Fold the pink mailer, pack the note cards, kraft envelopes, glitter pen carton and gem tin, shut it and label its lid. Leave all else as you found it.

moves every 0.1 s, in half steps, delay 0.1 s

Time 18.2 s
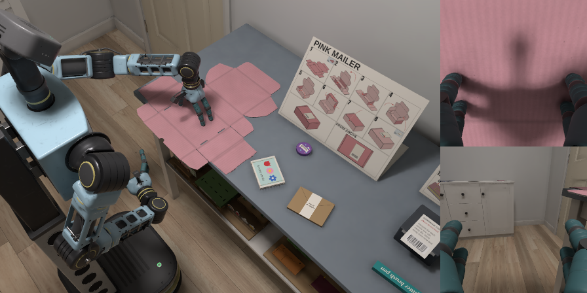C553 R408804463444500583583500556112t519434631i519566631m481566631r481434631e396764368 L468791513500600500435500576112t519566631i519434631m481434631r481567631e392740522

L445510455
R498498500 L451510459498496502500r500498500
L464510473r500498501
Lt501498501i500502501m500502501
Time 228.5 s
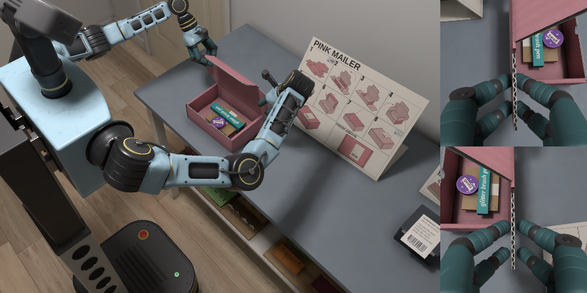C553 R531753485471583548571485568004t518490631i519511631m481511631r481488631e505716394 L482752536541584464426508433000t519505630i519493630m481494630r481506630e390719522

Rt500500499i500495500m500495500r500504500
Ri500500499m500500499r500504500
Rt500506498i500492497m500493497r500506498
Rt500518492i500478487m500478488r500521488
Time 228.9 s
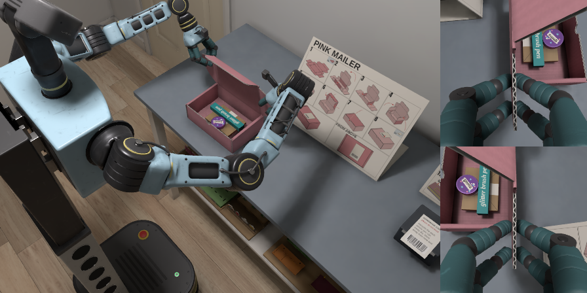C553 R531753485471583548571485568001t518491631i519508632m481508632r481491631e505716394 L482752536541584464426508433000t519505630i519493630m481494630r481506630e390719523

Rt500525486i500465476m500465476r500533477
Rt500527482i500462470m500463471r500536472
hold
hold
R492500494502522502500 L494500494502476492500
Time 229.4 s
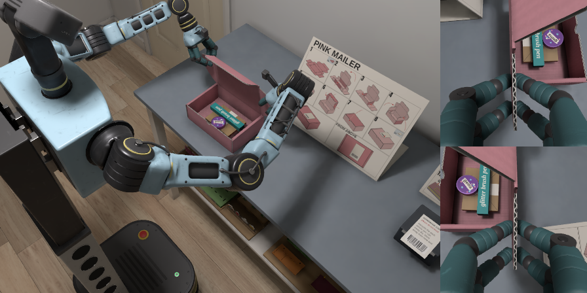C553 R531753485471583548571485568000t518495630i519507631m481506631r481494630e505716394 L482752536541584464426508433000t519505630i519493630m481494630r481506630e390719522

R486502490504542504500 L490502488506452486500
R480502486506558506500 L486502482504436484500
R476502484508564506500 L484502478498432486500
R474500488508566508500 L488502476494432490500
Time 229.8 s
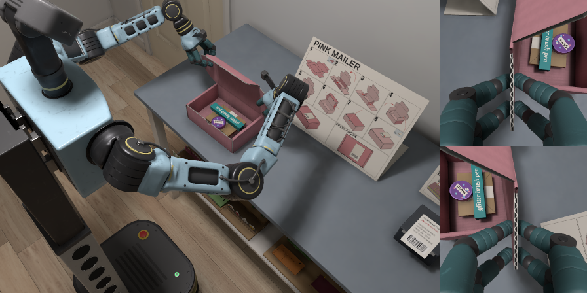C553 R530753484479582554583486555000t518495630i519507631m481506631r481494630e505720388 L481753535551582476441513420000t519505630i519493630m481494630r481506630e382723522

R474502490510568508500 L490502476492432490500
R474502494510568508500e485524454 L492502474492432492500
R474502496510568508500 L494502474492432490500
R476500500510568508500 L498500476492432490500
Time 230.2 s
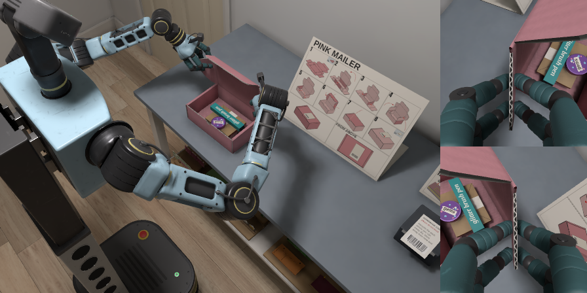C553 R527753482498579561597487520000t518494630i519506631m481506631r481494630e502725378 L480753532561579495476513404000t519505630i519493630m481493630r481505630e373729519

R478500504510568508500 L502500478492432490500
R478500508510568508500 L506500478492432490500
R480500510510568508500 L508500478492432490500e527530462
R480500512510568508500 L510500478492432490500e537528459
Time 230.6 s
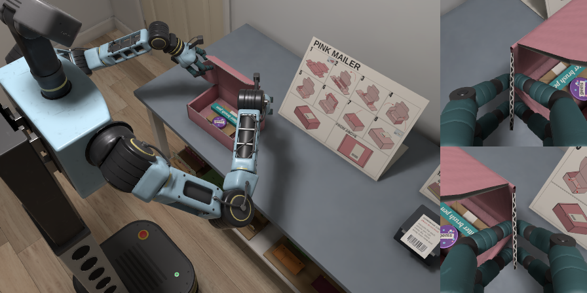C553 R523754483521576561597491477000t518494630i519506631m481506631r481494630e497731377 L480754528562577518519509402000t519505630i519493630m481493630r481505630e374736512

R482498514510568508500t501526483i500463471r500534473 L512498480492432490500e545524457
R484498514508562508500 L514498484494438492500
R486498514508556506500 L514498486494444492500
R490498514506550504500 L514500488496452494500i500536471r500467475
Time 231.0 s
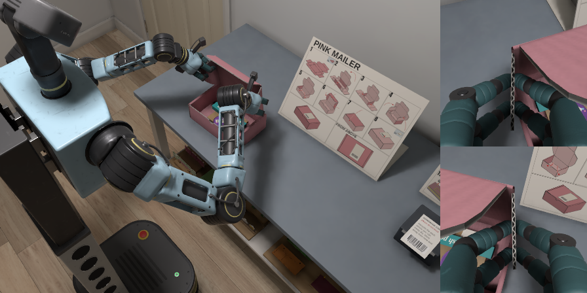C553 R521754485537575554585496447000t518494631i519506631m481506631r481494630e493734382 L482754526556575535549504413000t519505630i519493630m481493630r481505630e379739507

R490500512508542502500 L510500490496458492500
R488504506512532496500 L504504488504468486500
R486510498520522488500 L494510486512478480500
R482518488526514478500 L486518484522488472500
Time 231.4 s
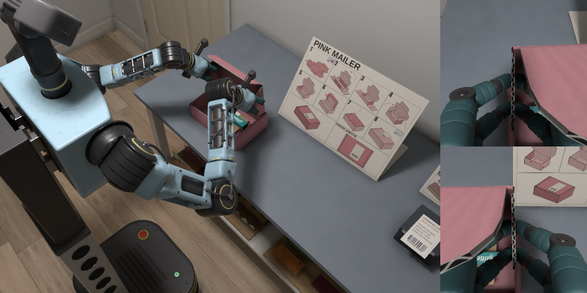C553 R520755487550573547568500427000t519494631i519506631m481506631r481494630e488738388 L484754524549573548570500429000t519505631i519493630m481493630r481505630e385742500

R480524482532506471500e473526440 L480524482529494466500e436524483
R478528480535502467500e471524432 L478530482533498465500e428522485
R480532480535500465500 L480532482533500463500
R482532482535500467500e451528441 L482534482533500465500e437522465
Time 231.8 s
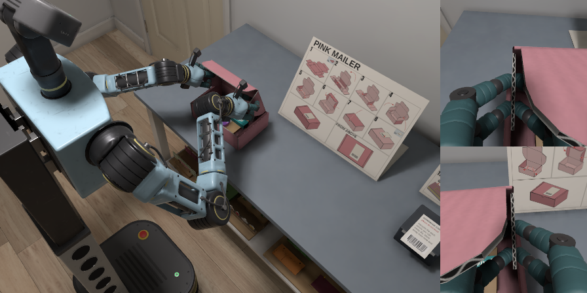C553 R518757485561558554565501424000t519493631i519506631m481506631r481494630e484742381 L482757522556558559573499431000t519506631i519493630m481493630r481505630e377745498

R484534486533500467500e435532451 L484536486531500464500e445524449
R486534486533500469500e423534463 L486536486531500466500e453524439
R486534488530500470500e420530473 L486536488529502468500e461522437
R490526490522500478500e440522483 L490528490522502478500e475514454
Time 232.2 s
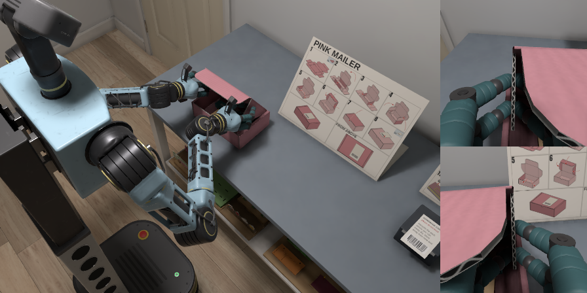C553 R515762483570535562566503425000t519493631i519506631m481506631r481494630e475746372 L480762520565535567573497431000t519506631i519493630m481493630r481505630e368749492

Re464512491
hold
hold
hold
